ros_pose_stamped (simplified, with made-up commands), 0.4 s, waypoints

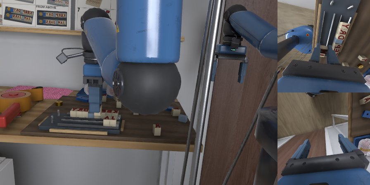R 571 -93 137, 0 0 -100, 0 100 0, 94. L 314 337 79, 1 0 -100, 100 6 1, 25. Base. Camera -300 190 288, 97 4 -25, 6 -100 6
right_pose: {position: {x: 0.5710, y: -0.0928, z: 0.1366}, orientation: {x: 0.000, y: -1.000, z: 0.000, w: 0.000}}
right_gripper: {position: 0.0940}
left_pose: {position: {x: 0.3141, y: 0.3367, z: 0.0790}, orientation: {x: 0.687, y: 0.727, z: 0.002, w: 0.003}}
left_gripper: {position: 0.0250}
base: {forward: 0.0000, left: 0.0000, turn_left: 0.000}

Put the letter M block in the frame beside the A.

right_pose: {position: {x: 0.5712, y: -0.0927, z: 0.1366}, orientation: {x: 0.000, y: -1.000, z: 0.000, w: 0.000}}
left_pose: {position: {x: 0.3140, y: 0.3318, z: 0.0477}, orientation: {x: 0.687, y: 0.727, z: 0.002, w: 0.003}}
left_gripper: {position: 0.0130}
base: {forward: 0.0001, left: -0.0001, turn_left: 0.000}
